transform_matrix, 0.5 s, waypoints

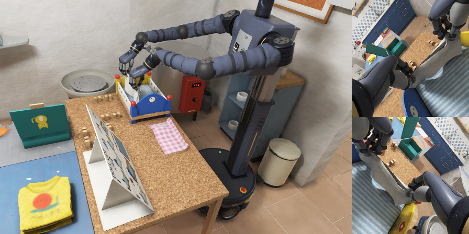R 663 -274 184, 1 0 -100, 91 41 1, 0, tips 16 44 125, 21 59 125, 4 56 127, -13 51 122, -28 54 110. L 637 -111 187, 2 0 -100, -99 10 -2, 0, tips 17 -38 123, 20 -55 125, 4 -50 126, -13 -47 122, -28 -49 109. Base. Camera 838 1069 859, -29 -76 -58, -95 28 11
right matrix: -0.409 0.912 0.013 0.663 0.912 0.409 0.004 -0.274 -0.002 0.013 -1.000 0.184; gripper: 0.000; thumb: 0.016 0.044 0.125; index: 0.021 0.059 0.125; middle: 0.004 0.056 0.127; ring: -0.013 0.051 0.122; little: -0.028 0.054 0.110
left matrix: -0.102 -0.995 0.016 0.637 -0.995 0.102 0.001 -0.111 -0.003 -0.016 -1.000 0.187; gripper: 0.000; thumb: 0.017 -0.038 0.123; index: 0.020 -0.055 0.125; middle: 0.004 -0.050 0.126; ring: -0.013 -0.047 0.122; little: -0.028 -0.049 0.109
base: 0.000 0.000 0.000

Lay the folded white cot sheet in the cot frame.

right matrix: -0.408 0.913 0.014 0.594 0.913 0.408 0.005 -0.286 -0.002 0.015 -1.000 0.118; thumb: 0.017 0.066 0.116; index: 0.020 0.051 0.122; middle: 0.004 0.048 0.123
left matrix: -0.104 -0.994 0.014 0.567 -0.995 0.104 0.000 -0.121 -0.002 -0.014 -1.000 0.119; thumb: 0.017 -0.054 0.117; index: 0.020 -0.044 0.121; middle: 0.005 -0.041 0.122; ring: -0.013 -0.048 0.122
